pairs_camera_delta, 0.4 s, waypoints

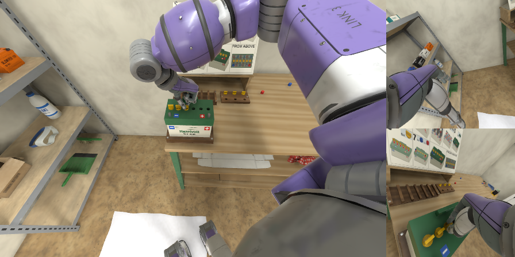R -28 -91 501, 0 60 80, 86 -41 31, 0, tips 9 37 124, 17 55 125, 7 45 64, -10 42 57. L -480 175 210, 0 59 80, 46 71 -53, 96, tips 15 12 123, 21 -106 124, 4 -106 125, -13 -107 122. Base. Head -27 53. Camera 1368, 0 -60 -80

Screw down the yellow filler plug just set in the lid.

R: position x=+2 y=-10 z=-11 rotation rx=-0.2 ry=-6.1 rz=-8.3 grip=+10 thumb thumb_x=+8 thumb_y=-9 thumb_z=+0 index index_x=-1 index_y=+9 index_z=+0 middle middle_x=-1 middle_y=-2 middle_z=+9 ring ring_x=+0 ring_y=-2 ring_z=+9 | L: position x=+0 y=+0 z=+0 rotation rx=-0.1 ry=+0.0 rz=+0.0 | head pan=+0.1 tilt=-0.1
